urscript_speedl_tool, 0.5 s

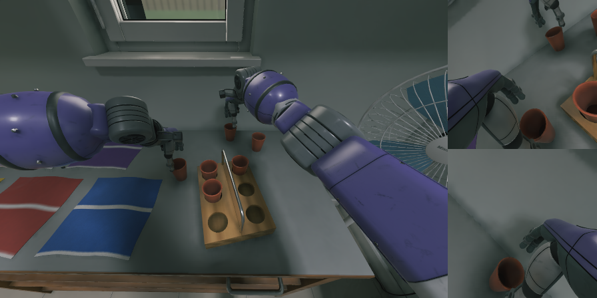R 32 342 570, -1 100 -1, -25 1 97, 76, tips 15 1 124, 24 92 125, 6 93 125, -10 40 66. L -156 341 341, 0 100 0, -1 0 -100, 76, tips 15 -1 125, 23 -92 125, 6 -92 125, -10 -40 66. Base. Head 0 42. Camera 1248, 0 67 74, 100 0 0

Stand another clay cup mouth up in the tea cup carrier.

speedl(in_tool([0.001, 0.000, 0.028, 0.00, 0.00, 0.00]), a=5) # right
rq_move(53) # right
set_thumb([0.000, 0.000, 0.000]) # right
set_index([0.000, 0.000, 0.000]) # right
set_middle([0.000, 0.000, 0.000]) # right
set_ring([0.000, 0.000, 0.000]) # right
speedl(in_tool([0.000, 0.000, 0.000, 0.00, 0.00, 0.00]), a=5) # left
rq_move(52) # left
set_thumb([0.000, 0.000, 0.000]) # left
set_index([0.000, 0.000, 0.000]) # left
set_middle([0.000, 0.000, 0.000]) # left
set_ring([0.000, 0.000, 0.000]) # left
set_base([0.000, 0.000, 0.000])
set_head([0.00, 0.00])
